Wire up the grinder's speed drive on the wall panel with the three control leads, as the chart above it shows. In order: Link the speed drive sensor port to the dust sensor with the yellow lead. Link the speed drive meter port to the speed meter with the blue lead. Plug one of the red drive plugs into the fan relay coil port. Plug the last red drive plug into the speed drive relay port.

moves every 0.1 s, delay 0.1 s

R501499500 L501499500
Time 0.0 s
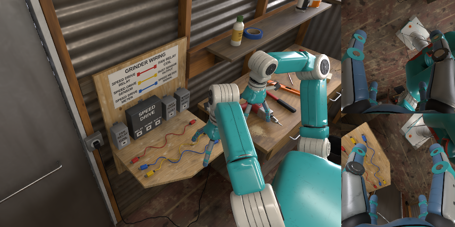C543 R570662423501600500451500413126t500427623i572500623m500572623r428500623e632631453 L532659379499600500549500587126t500573623i573500623m500427623r427500623e542626311

B504500498
B513500492
B524500483
R496500502 L496500502 B535499475
B545499467
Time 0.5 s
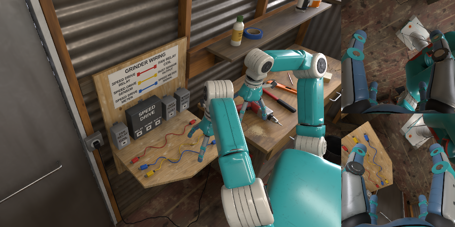C543 R566662428500600500449500414126t500427623i572500623m500572623r428500623e629631455 L527658385499600500552500586126t500573623i573500623m500427623r427500623e536626315

L499499501 B554498463
R501499500 B560497461
B563497461
B563496463
B561495466
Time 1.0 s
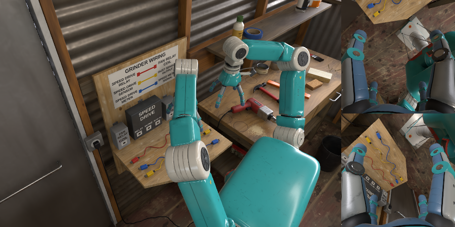C543 R554662448501600500438500421126t500427623i572500623m500572623r428500623e619631468 L509659411499600500562500578126t500573623i573500623m500427623r427500623e507626342

B556494475
B548494485
R501498499 B538493495
L502498497 B527493505
B515492513
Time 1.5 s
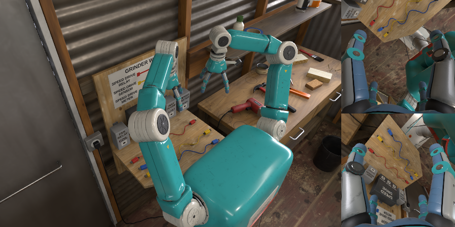C543 R543662471501600499426500432126t500427623i572500623m500572623r428500623e612631479 L493659442500600500574500567126t500573623i573500623m500427623r427500623e483626371

R503498496
hold
hold
hold
hold
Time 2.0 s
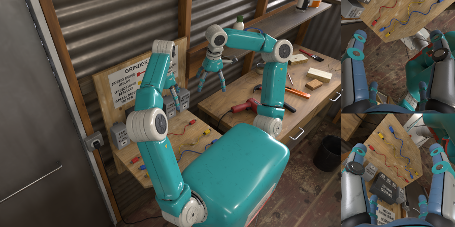C543 R540662472500600500428500430126t500427623i572500623m500572623r428500623e607631483 L491659441499600500572500569126t500573623i573500623m500427623r427500623e481626373

hold
hold
hold
hold
hold
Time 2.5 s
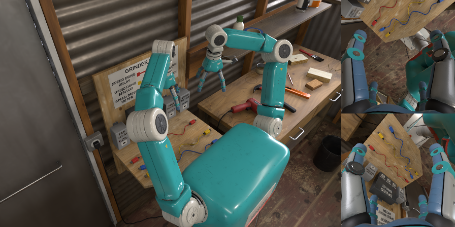C543 R540662472501600500428500430126t500427623i572500623m500572623r428500623e607631483 L491659441499600500572500569126t500573623i573500623m500427623r427500623e481626373

R503510503500506501500t500508500i492500500m500492500r508500500e505506507 L499507497500502500500t500492500i491500500m500509500r509500500 B500500500
R506522506500513501500t500512500i488500500m500488500r512500500e510511514 L498517494499503500500t500488500i488500500m500512500r512500500
R509533510500519502500t500511500i489500500m500489500r511500500 L497526493498505500500t500489500i489500500m500511500r511500500
R510540512501524502500t500509499i490500499m500490499r510500499 L496532492498506500500t500491499i490500499m500510499r510500499
R511543513501526502500t500506500i490500500m500490500r510500500e518518516 L496535491499507500500t500494500i489500500m500511500r511500500
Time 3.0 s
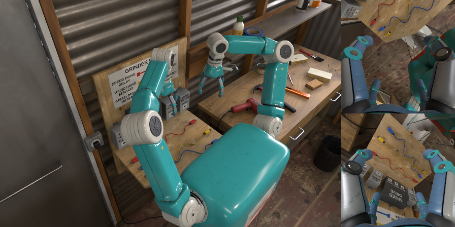C543 R543674475498600500415499448108t500439623i561500624m500561624r439500624e612635488 L489668439499600498576502565108t500561623i561500623m500439623r439500623e477627370

R510542513501526503500t500505500i489500500m500489500r511500500 L496535490499507500500t500495500i489500500m500511500r511500500
R509541513501526503500t500505500i488500500m500488500r512500500 L495535491498507500500t500495500i488500500m500512500r512500500e488504495
R508540512501526502500t500506500i489500500m500489500r511500500 L495535492498508500500t500494500i488500500m500512500r512500500
R507539511502526502500t500508500i489500500m500489500r511500500 L495534492498508501500t500492500i488500500m500512500r512500500
R507538511502526502500t500508500i490500500m500490500r510500500 L495535492498508501500t500491500i490500500m500510500r510500500
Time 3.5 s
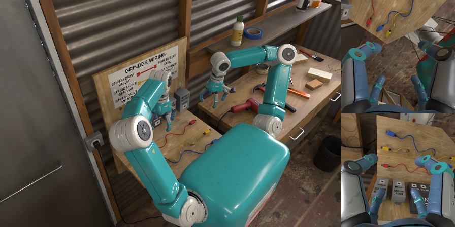C543 R548698482495600504400496495083t500448623i545500623m500545623r455500623e620643494 L487688434498600495584504553082t500552623i544500623m500456623r456500623e469629367

R506537512502526502500t500509500i495500500m500495500r505500500 L495535493498508500500t500491500i495500500m500505500r505500500
R505536511502526502500t500508500i495500500m500495500r505500500e500505504 L495535493498508500500t500492500i496500500m500504500r504500500e491507504
R505535510502526501500t500501500e496502503 L495535493498508501500t500497500i494500499m500506499r506500499
R504534510503526501500t500510498i482500495m500482495r518500495 L495535494498508501500t500485497i476500493m500524493r524500493
R503533510503526501500t500504500i499500500m500499500r501500500 L494536495498509501500t500496500i498500500m500502500r502500500
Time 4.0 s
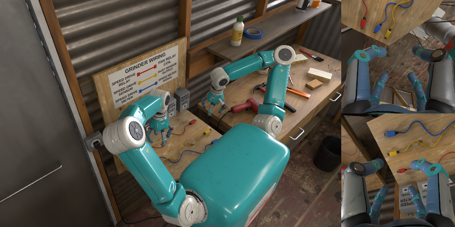C543 R551718488496599510410492543064t500458623i536500623m500536623r464500623e621647497 L484708431496600492592507539061t500541623i534500623m500466623r466500623e464633369

R502533510502526501500t500505500 L494536496498509501500t500484496i484500494m500516494r516500494
R501531509502526501500e484507509 L494535496498510501500t500503501i512500503m500488503r488500503
R501530509503526500500e482509511 L495535496498510501500
R500529509503526500500e480509511 L494536497498510501500t500507502e496512516
R499528508502526500500e480512512 L493535499498510501500
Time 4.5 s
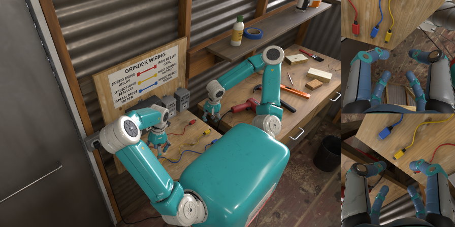C543 R552737494503599516441489580057t500464623i535500623m500535623r465500623e613650502 L480729429493599488597510522053t500534623i532500623m500468623r468500623e459640376

R499527508502527500500e479512511 L494535500498511502500
R498526508502526500500 L494535500498512502500
R497524507502526499500 L493535501498512502500
R497523506502526499500e480517510 L493534503498512502500
R497520506502523499500e485518510 L493530504498511502500
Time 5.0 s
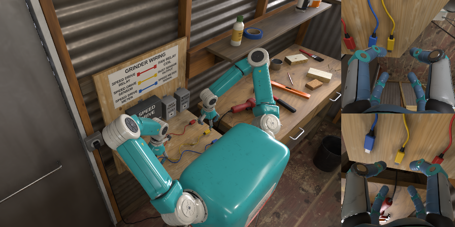C543 R551752498513598516486486598057t500464623i535500623m500535623r465500623e601656507 L476749429486598486599514499058t500536623i535500623m500465623r465500623e457649387

R497516506501518499500 L495525505499510502500
R497513504501511500500 L496518504500506501500
R497511503501506500500 L496512502500502501500
R499507501 L499506501
hold
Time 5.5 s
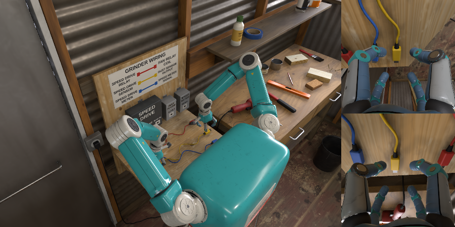C543 R549760501518597514510484598057t500464623i535500623m500535623r465500623e593663510 L473760431482597486598516487058t500536623i535500623m500465623r465500623e457657394

hold
hold
hold
hold
R501497500 L501497499
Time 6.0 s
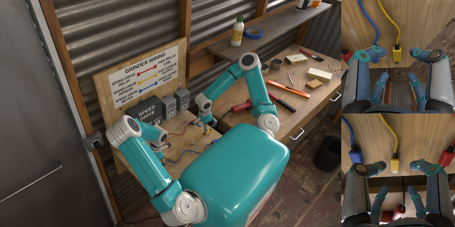C543 R549761501518597514511484598057t500464623i535500623m500535623r465500623e593663511 L473761432482597486598516487058t500536623i535500623m500465623r465500623e457658395

hold
hold
hold
R500504495500502500500 L498504500500501500500
R500510492500503500500 L497510500500503500500
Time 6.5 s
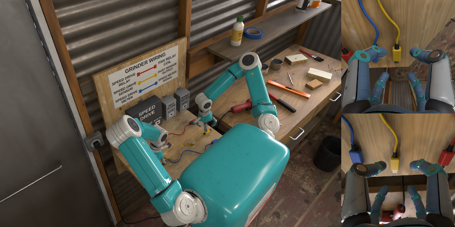C543 R549760501518597514511484598057t500464623i535500623m500535623r465500623e593663511 L473760432482597486598516487058t500536623i535500623m500465623r465500623e457657394

R500516493500503500500 L497515500
R500519496 L499516500500502500500e501511509
R501517498500501500500 L500514500e503508508
R501514499500501501500t500504500i495500500m500495500r505500500 L501511499t500496500i495500500m500505500r505500500
R500510499t500505500i494500500m500494500r506500500 L501509498t500495500
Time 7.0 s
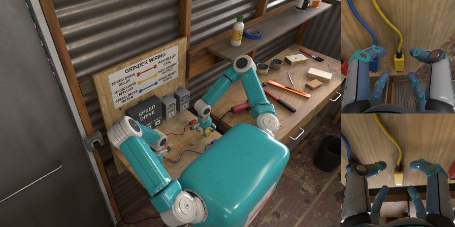C543 R549770499519597513515484598057t500465623i535500623m500535623r465500623e588667512 L472769432482597487597516484057t500536623i535500623m500465623r465500623e457662398

R500506500t500505500 L500506499t500495500i495500500m500505500r505500500
Rt500505500i494500500m500494500r506500500 L500502500t500495500i495500500m500505500r505500500
R501500499t500505500i494500500m500494500r506500500 Lt500495500i495500500m500505500r505500500
Rt500505500i494500500m500494500r506500500 L501499499t500495500i495500500m500505500r505500500
Rt500505500i494500500m500494500r506500500 Lt500495500i495500500m500506500r505500500
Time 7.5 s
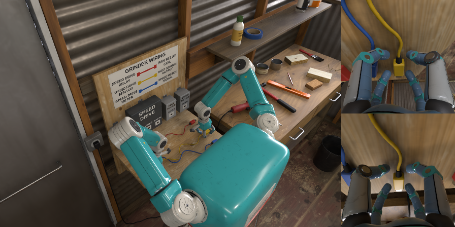C543 R549773499518597513515484598040t500473623i527500624m500527624r473500624e587670513 L472771432482597487597516484042t500527623i528500623m500472623r472500623e457664399

R500500500t500505500i494500500m500494500r506500500 L500500499t500495500i495500500m500506500r506500500
Rt500505500i494500499m500494499r506500499 Lt500495500i495500500m500506500r506500500
R501500499t500505500i494500499m500494499r501500499 L501500500t500495500i495500500m500506500r506500500
R501501499t500505500i494500499m500499499 L501501500t500495500i495500500m500501500r501500500
Rt500505500i495500500 Lt500495500i495500500
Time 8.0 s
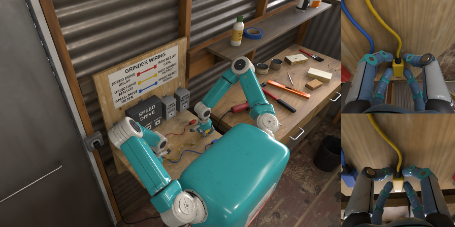C543 R549773499518597513515484598028t500480623i519500623m500521624r478500624e587670513 L472772432482597487597516484029t500521623i521500623m500478624r478500624e457664399

Rt500504500i496500500 Lt500495500i495500500
Rt500504500i501500500r500500501 Lt500495500i495500500
Rt500502499i495500498m500494498r505500498 L500501499t500501500i495500500
R501501500t500508495i486500492m500484493r516500493 Lt500497498i495500498m500508497r507500497
Rt500514491i477500486m500475487r524500487 Lt500491495i487500493m500518492r518500492
